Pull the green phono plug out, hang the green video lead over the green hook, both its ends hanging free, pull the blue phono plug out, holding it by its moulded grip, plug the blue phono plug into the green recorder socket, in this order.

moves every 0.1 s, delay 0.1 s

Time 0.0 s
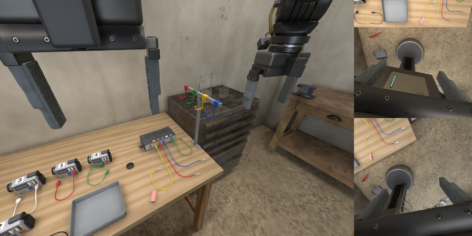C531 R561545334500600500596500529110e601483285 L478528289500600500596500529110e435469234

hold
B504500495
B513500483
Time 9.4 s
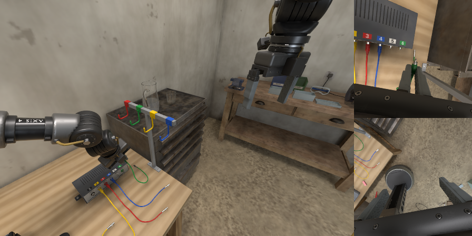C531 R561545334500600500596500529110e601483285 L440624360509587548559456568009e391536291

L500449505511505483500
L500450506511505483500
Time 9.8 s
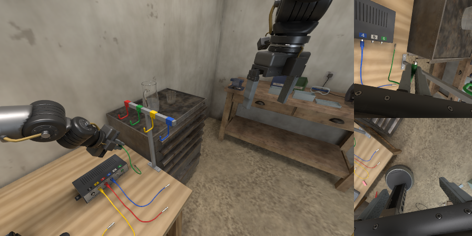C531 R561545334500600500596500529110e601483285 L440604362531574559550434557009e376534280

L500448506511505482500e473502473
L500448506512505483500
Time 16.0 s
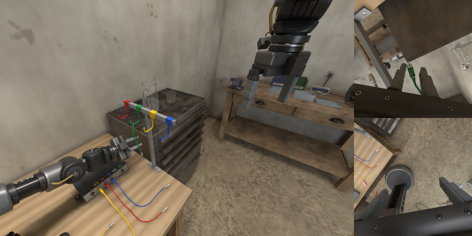C531 R561545334500600500596500529110e601482285 L453623385563521575451436560029e378589281

hold
hold
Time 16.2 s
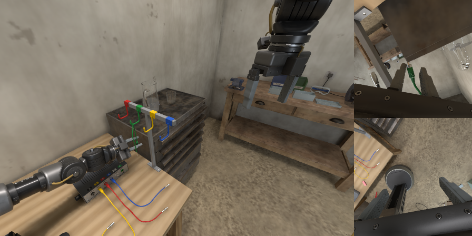C531 R561545334500600500596500529110e601483285 L453622385563521575451436560029e378589282

L492499490
L484500481
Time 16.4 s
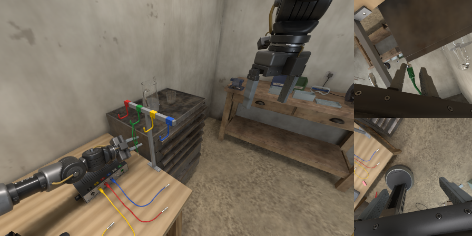C531 R561545334500600500596500529110e601482285 L452622384563521575451436560029e376589280

L480501476499501504500
L482502478497502509500
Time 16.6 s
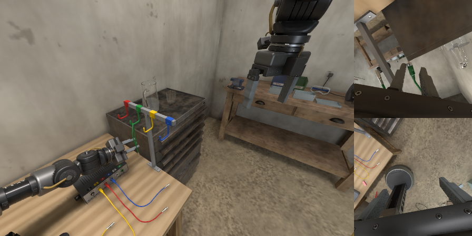C531 R561545334500600500596500529110e601483285 L448623379563523574452436560029e372588276

L486502483496503514500
L489503487494504518500
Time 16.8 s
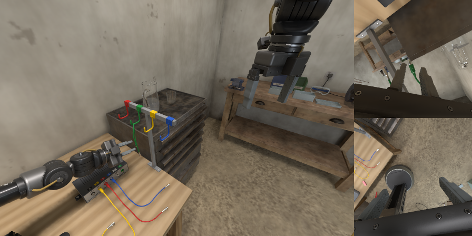C531 R561545334500600500596500529110e602483285 L445623376562530573459434562029e369583275

L491504488494504519500
L490505487494504520490
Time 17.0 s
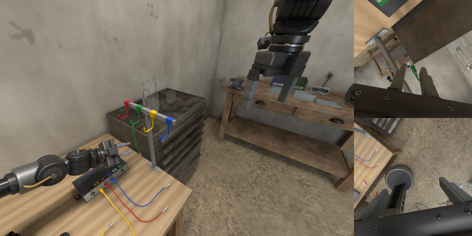C531 R561545334500600500596500529110e601483285 L443624373559541570470431566029e367577275

L490507486493504520500
L491507487493504520500
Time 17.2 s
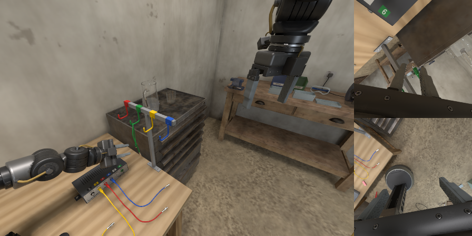C531 R561545334500600500596500529110e601483285 L441625370554552566481431570029e367571276

L493509488493504519500
L494511488494505519500
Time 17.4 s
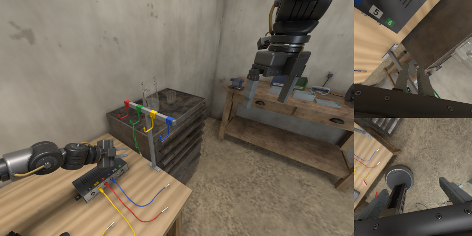C531 R561545334500600500596500529110e601483285 L439627367547563561495433574019e368566278

L494512488494505520500
L495512487494504520500
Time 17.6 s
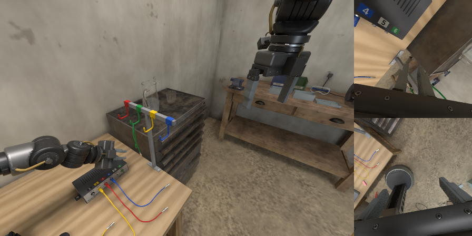C531 R561545334500600500596500529110e601482285 L438629366542570558504435576019e370561280

L495512487493504519500e518476516
L495512487493504519500e521476517
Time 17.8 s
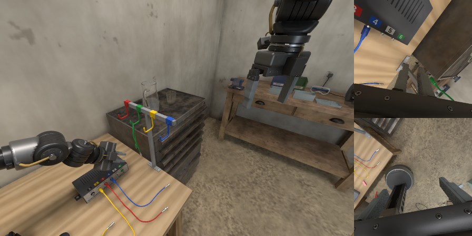C531 R561545334500600500596500529110e601483285 L437632363534577554514439578019e373557283

L495512488494504519500
L495513487494504520500
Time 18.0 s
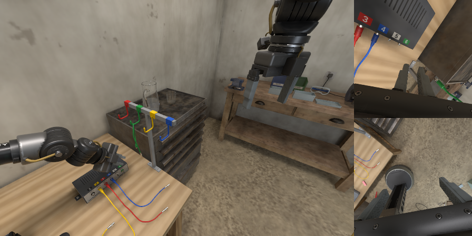C531 R561545334500600500596500529110e601482285 L436635360522584549526447580019e377553286

L494512488494504520500
L494511487493504520500
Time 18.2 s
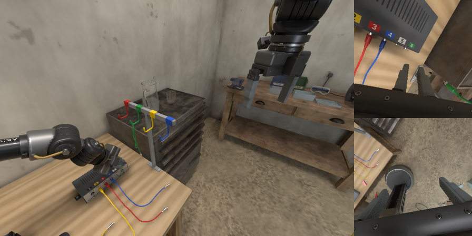C531 R561545334500600500596500529110e601482285 L434637357512589545536454582019e382550289

L494511487493504520500
L495511488494504519500
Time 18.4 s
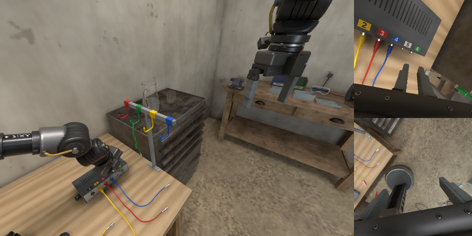C531 R561545334500600500596500529110e601482285 L433639355501592540544463582019e388547293

L495511488494504519500
L494510488494504519500
